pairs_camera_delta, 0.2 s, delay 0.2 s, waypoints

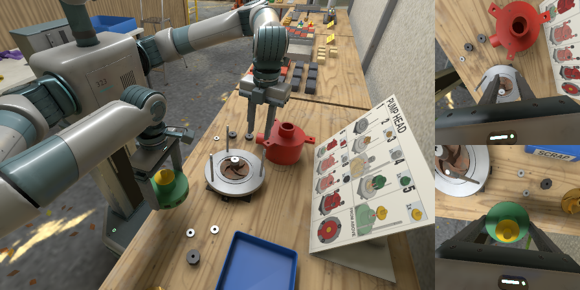R -139 116 598, 2 75 67, -36 63 -69, 116. L 128 -41 671, 3 75 67, 83 35 -43, 44. Base. Camera 586, -2 -75 -67

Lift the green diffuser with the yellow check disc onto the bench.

R: position x=-5 y=+40 z=+32 rotation rx=-0.4 ry=+0.0 rz=-0.1 grip=-10 | L: position x=-23 y=+23 z=-3 rotation rx=+1.0 ry=+26.6 rz=+23.8 | base forward=+0 left=+0 turn_left=+0.0
